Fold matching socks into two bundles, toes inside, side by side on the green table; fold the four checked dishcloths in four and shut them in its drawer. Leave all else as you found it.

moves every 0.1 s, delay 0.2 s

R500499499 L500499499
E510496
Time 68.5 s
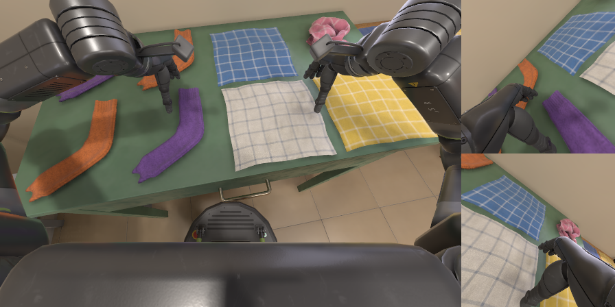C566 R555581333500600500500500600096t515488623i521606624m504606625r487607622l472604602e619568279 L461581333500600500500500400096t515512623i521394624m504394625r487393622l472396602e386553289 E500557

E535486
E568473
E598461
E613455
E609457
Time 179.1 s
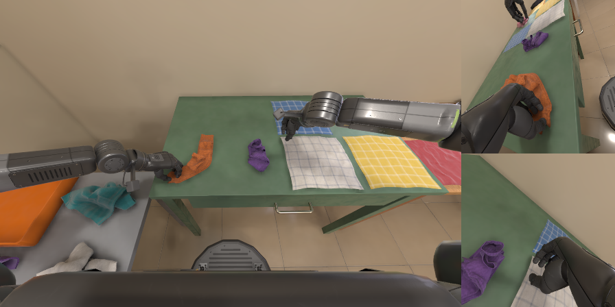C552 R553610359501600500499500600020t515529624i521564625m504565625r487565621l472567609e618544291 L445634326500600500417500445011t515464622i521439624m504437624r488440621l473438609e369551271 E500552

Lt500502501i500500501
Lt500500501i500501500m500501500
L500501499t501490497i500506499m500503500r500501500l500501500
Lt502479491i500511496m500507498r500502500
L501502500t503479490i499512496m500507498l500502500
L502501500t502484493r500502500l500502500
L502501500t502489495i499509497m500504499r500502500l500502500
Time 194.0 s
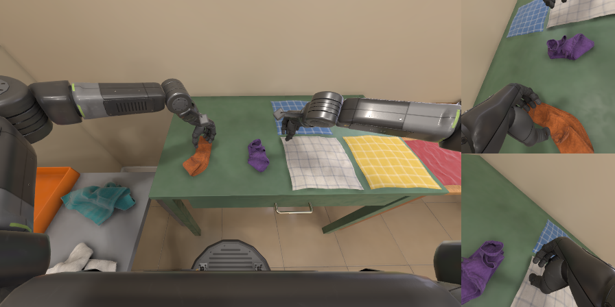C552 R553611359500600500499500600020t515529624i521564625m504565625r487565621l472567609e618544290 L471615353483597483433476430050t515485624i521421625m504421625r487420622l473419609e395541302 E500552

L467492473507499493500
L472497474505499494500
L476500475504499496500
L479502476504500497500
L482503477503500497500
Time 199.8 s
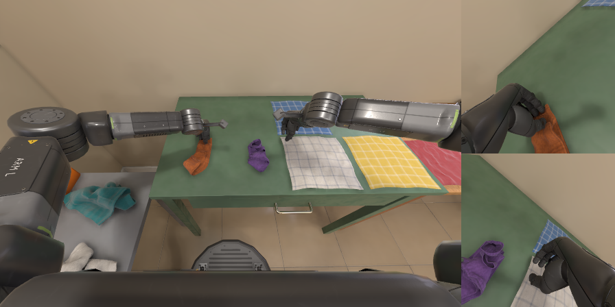C552 R553611359500600500499500600020t515529624i521564625m504565625r487565621l472567609e617544291 L472633374500600499501499400006t515464625i521443626m504443626r487444622l473441609e407560310 E500552

Lt500493499i499506499m500506499r500506499l500505500
L499502497t500493499i500507498m500506499l500505500
Lt500495499i500504499m500502499l500505500
Lt501485495i499510497m501505498
Lt503474489i498516494m501508496
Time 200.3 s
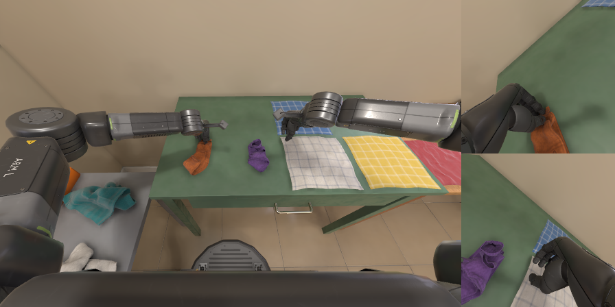C552 R553611359500600500499500600020t515529624i521564625m504565625r487565621l472567609e617544291 L472633373500600500501500400000t515461626i522447626m503449626r487453621l473448609e407560310 E500552

Lt504467484i498520491m501510495
hold
hold
hold
L498496497501500500500
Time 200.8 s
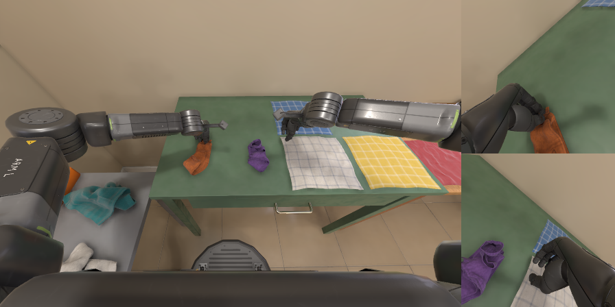C552 R553611359500600500499500600020t515529624i521564625m504565625r487565621l472567609e617544291 L472633373500600500501500400000t514459625i520447626m504449626r487453621l473451609e407560310 E500552

L498491495503500501500i499521491
L499486494504500500500
L500483493505500500500
L499482492506501500500i498520491
L498483490506501500500
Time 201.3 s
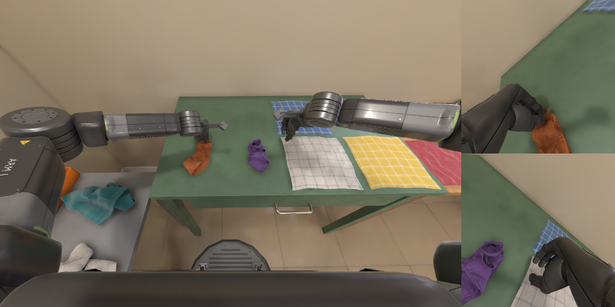C552 R553611359500600500499500600020t515529624i521564625m504565625r487565621l472567609e618544291 L472628370500600506501506400000t514459625i521448626m504449626r487453621l473451609e405558308 E500552

L498483488507502500500
L497484487508504500500
L497485487509506499500
L497486487509507499500
L497488487508507499500e486498490
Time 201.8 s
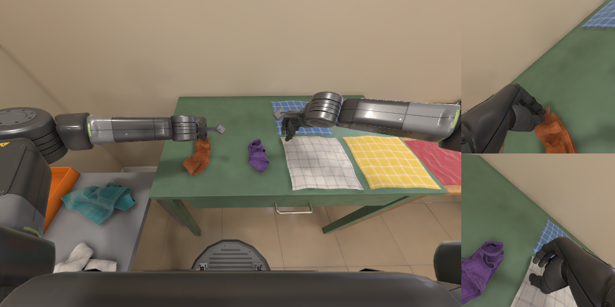C552 R553611359500600500499500600020t515529624i521564625m504565625r487565621l472567609e618544291 L471621366501598518495518402000t514459625i521448626m504448626r487453621l473451609e398557304 E500552

L498491488507506500500e488496492
L498494492505504500500
hold
hold
L500500499
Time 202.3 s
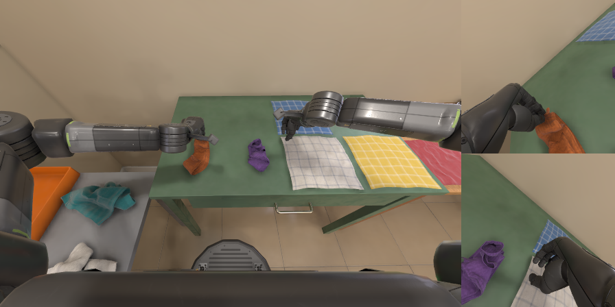C552 R553610359500600500499500600020t515529624i521564625m504565625r487565621l472567609e618544291 L470616362503596528487528405000t514459625i521448626m504448626r487453621l473451609e393555301 E500552

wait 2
L499498495502502499500
L498497490504504499500
L496498486505505499500
L496498485505505499500
L495498485506505499500
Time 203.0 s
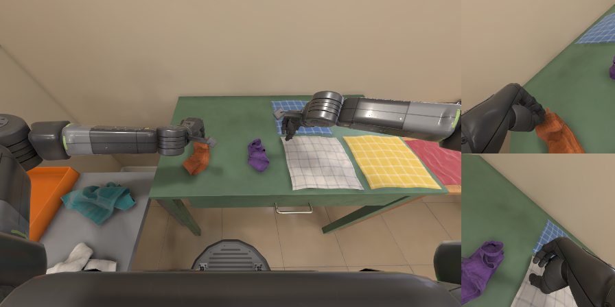C552 R553610359500600500499500600020t515529624i521564625m504565625r487565621l472567609e618544291 L470616359506595532483532407000t514459625i521448626m504448626r487453621l473451609e390557298 E500552

L495498484506506498500
L495499483506506498500
L495499483507506498500
L495501482507507498500
L493503482506507498500e485505480
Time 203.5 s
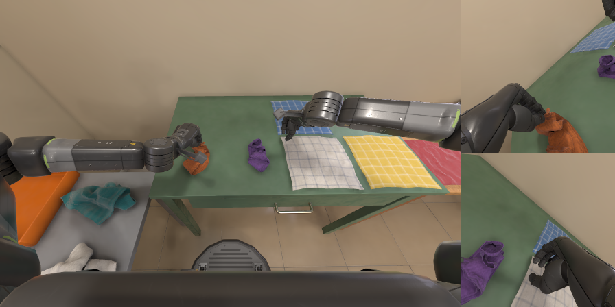C552 R553610359500600500499500600020t515529624i521564625m504565625r487565621l472567609e618544291 L468616352511591540476541412000t514459625i521448626m504448626r487453621l473451609e383560290 E500552

L493505483506506498500e485505480
L493507483506506497500e487507479
L493508484505506498500
L494509486505505498500
L495509488504504498500
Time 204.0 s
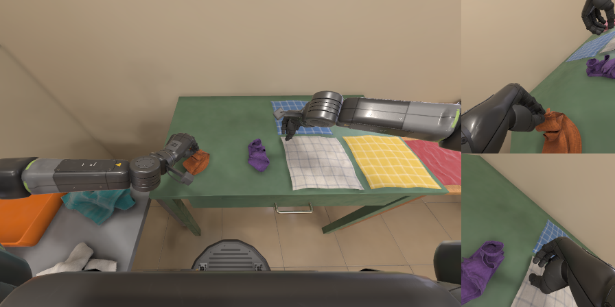C552 R553611359500600500499500600020t515529624i521564625m504565625r487565621l472567609e618544291 L465618345519586548468552420000t514459625i521448626m504448626r487453621l473451609e376564280 E500552

L495510490503504498500
L496510491503503499500
L497511493502502499500
L497511494502502499500
L497510495
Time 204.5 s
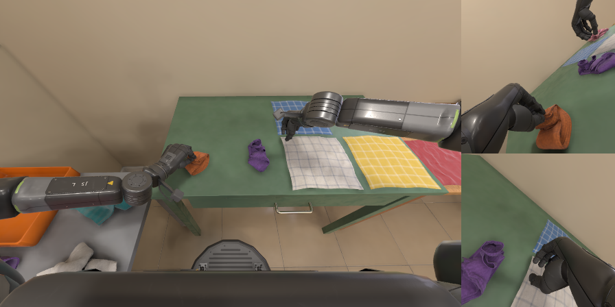C552 R554611359501600500499500600020t515529624i521564625m504565625r487565621l472567609e618544291 L463624339525582552465557426000t514458625i521448626m504448626r487453621l473451609e373567274 E500552

L499506496
hold
hold
hold
L500499499500501500500
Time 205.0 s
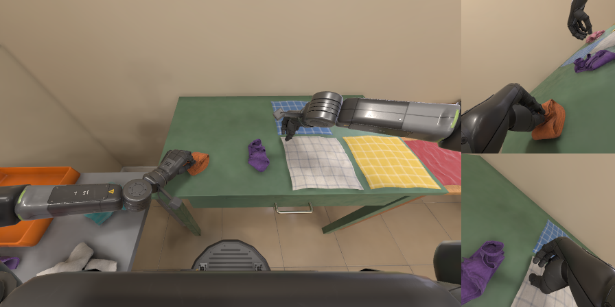C552 R553611359501600500499500600020t515529624i521564625m504565625r487565621l472567609e618544291 L462627338526581552464558427000t514458625i521448626m504448626r487453621l473451609e373569273 E500552

hold
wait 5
L499500499t505470486i498519492
L498501498501500500500t503482492i499510496m501504497r500495501l499495500
L497501496t502500498i500498499m500494499r500493500l499490500
L497501494t501510500i500491500m500490500r500489500l499488500
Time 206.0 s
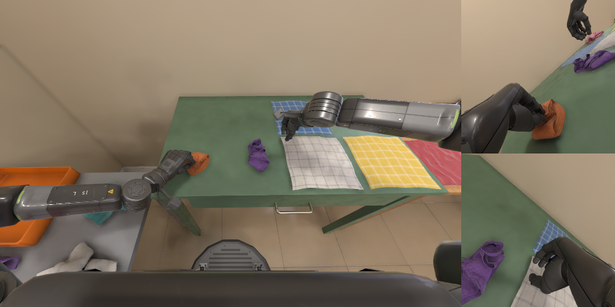C552 R553611359501600500499500600020t515529624i521564625m504565625r487565621l472567609e618544291 L462627338526581552463559428000t514459625i521448626m504448626r487452621l473450609e372569272 E500552

L497501492t501510500i500487500m500490499r501493500l500492500
L497502491t501509500r500492500l500493500
L496501490t500504500i500495499m500498500r500494500l501496500
L495501490t500501500
L495500490i500501500
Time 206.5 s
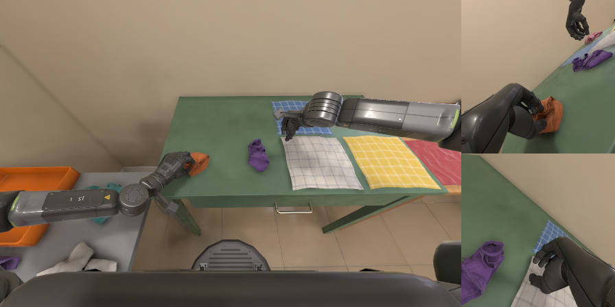C552 R554611359501600500499500600020t515529624i521564625m504565625r487565621l472567609e618544291 L460628334526581553464559428017t515469624i521437626m504437625r487439621l472436609e371569269 E500552

L496500491499500500500t500499500
L496499492
L497499492498500501500
L497499493
L497499494498500501500
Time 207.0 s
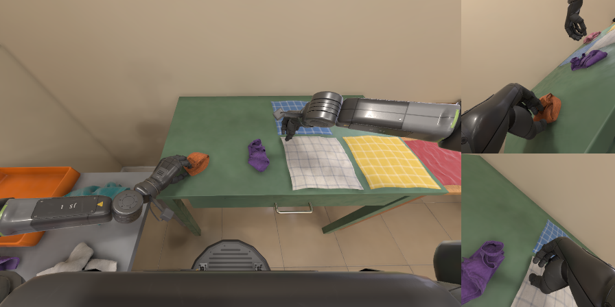C552 R554611359501600500499500600020t515529624i521564625m504565625r487565621l472567609e618544291 L458629330526582551463558427016t515469624i521438626m504437626r487437621l473435609e369568265 E500552

L498499496
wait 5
L501499500
hold
L501499500
Le501498504
hold
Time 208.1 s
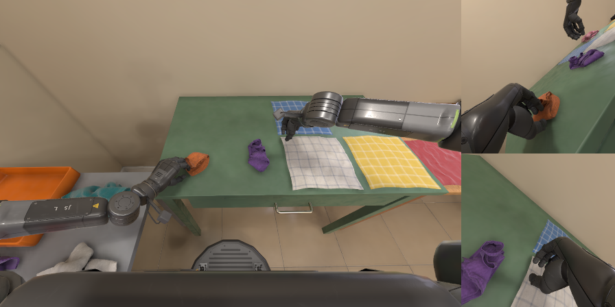C552 R554611359501600500499500600020t515529624i521564625m504565625r487565621l472567609e618544291 L457629328525583550463556426016t515469624i521438626m504437626r487437621l473435609e369567264 E500552

hold
hold
L496490495497499502500
L492480491494498503500
L492470494491497505500
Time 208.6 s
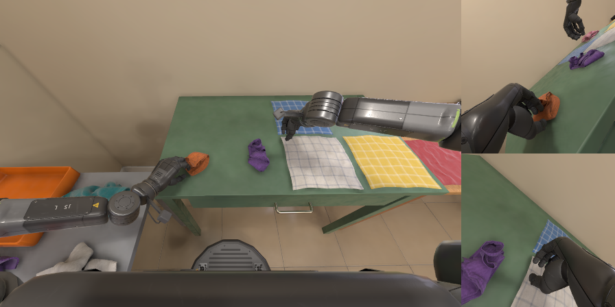C552 R553610359501600500499500600020t515529624i521564625m504565625r487565621l472567609e618544291 L457628328525583550463556426016t515469624i521438626m504437626r487437621l473435609e368565264 E500552

L495466500489496505500
L499465504488495505500
L500470505489495505500
L501482503492497503500
L501493501
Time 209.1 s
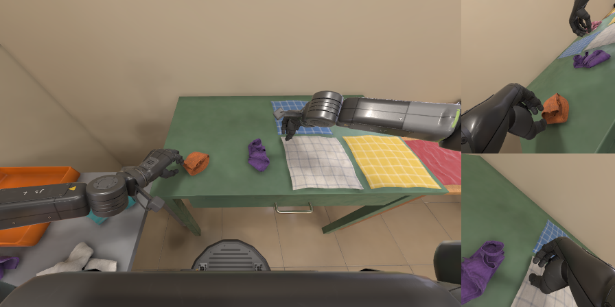C552 R554610359501600500499500600020t515529624i521564625m504565625r487565621l472567609e618544291 L454613327515592536465539415016t515469624i521438626m504437626r487437621l473435609e367555263 E500552

hold
hold
hold
R510499500 L507498505498499501500
R521499500 L514496511496497502500e513494532
